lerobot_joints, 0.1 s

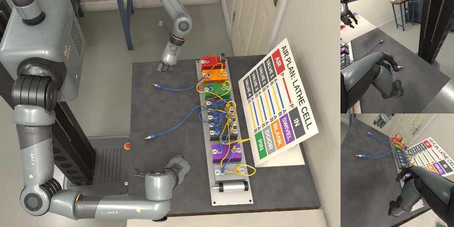R joints -10 49 11 98 -97 75 117, 439 -345 122, 0 1 -100, 57 82 1, 39, tips 17 8 115, 27 84 117, 6 44 75, -13 40 66. L joints 81 64 -122 90 -37 55 88, 399 201 73, -30 21 -93, 26 96 13, 13, tips 17 -25 107, 26 -67 109, 6 -44 75, -13 -40 67. Torso joints 722. Base. Camera 453 -737 1137, -2 54 -84, 100 -3 -5
{"right_j1.pos": -10.2, "right_j2.pos": 48.8, "right_j3.pos": 11.2, "right_j4.pos": 97.9, "right_j5.pos": -97.3, "right_j6.pos": 75.4, "right_j7.pos": 117.5, "right_grip.pos": 41, "right_thumb_x.pos": 16.7, "right_thumb_y.pos": 8.2, "right_thumb_z.pos": 115.3, "right_index_x.pos": 27.2, "right_index_y.pos": 84.0, "right_index_z.pos": 117.0, "right_middle_x.pos": 5.6, "right_middle_y.pos": 44.0, "right_middle_z.pos": 75.1, "right_ring_x.pos": -13.1, "right_ring_y.pos": 40.1, "right_ring_z.pos": 66.4, "left_j1.pos": 81.2, "left_j2.pos": 64.1, "left_j3.pos": -122.3, "left_j4.pos": 90.5, "left_j5.pos": -36.8, "left_j6.pos": 54.9, "left_j7.pos": 88.0, "left_grip.pos": 14, "left_thumb_x.pos": 17.4, "left_thumb_y.pos": -25.3, "left_thumb_z.pos": 107.3, "left_index_x.pos": 25.8, "left_index_y.pos": -66.6, "left_index_z.pos": 108.7, "left_middle_x.pos": 5.6, "left_middle_y.pos": -43.8, "left_middle_z.pos": 75.3, "left_ring_x.pos": -13.1, "left_ring_y.pos": -40.2, "left_ring_z.pos": 66.8, "t1.pos": 721.8, "forward.pos": 0.0, "left.pos": 0.0, "turn_left.pos": 0.0}

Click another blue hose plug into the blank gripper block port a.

{"right_j1.pos": -10.3, "right_j2.pos": 48.8, "right_j3.pos": 11.2, "right_j4.pos": 98.0, "right_j5.pos": -97.4, "right_j6.pos": 75.3, "right_j7.pos": 117.4, "right_grip.pos": 42, "right_thumb_x.pos": 16.7, "right_thumb_y.pos": 8.1, "right_thumb_z.pos": 115.3, "right_index_x.pos": 27.2, "right_index_y.pos": 84.4, "right_index_z.pos": 117.1, "right_middle_x.pos": 5.6, "right_middle_y.pos": 44.1, "right_middle_z.pos": 75.0, "right_ring_x.pos": -13.3, "right_ring_y.pos": 40.2, "right_ring_z.pos": 66.1, "left_j1.pos": 80.6, "left_j2.pos": 55.2, "left_j3.pos": -122.1, "left_j4.pos": 85.2, "left_j5.pos": -37.1, "left_j6.pos": 60.1, "left_j7.pos": 86.7, "left_grip.pos": 14, "left_thumb_x.pos": 17.4, "left_thumb_y.pos": -25.0, "left_thumb_z.pos": 107.4, "left_index_x.pos": 25.7, "left_index_y.pos": -66.8, "left_index_z.pos": 109.1, "left_middle_x.pos": 5.6, "left_middle_y.pos": -43.9, "left_middle_z.pos": 74.9, "left_ring_x.pos": -13.1, "left_ring_y.pos": -39.9, "left_ring_z.pos": 67.1, "t1.pos": 721.8, "forward.pos": 0.0, "left.pos": 0.0, "turn_left.pos": 0.0}
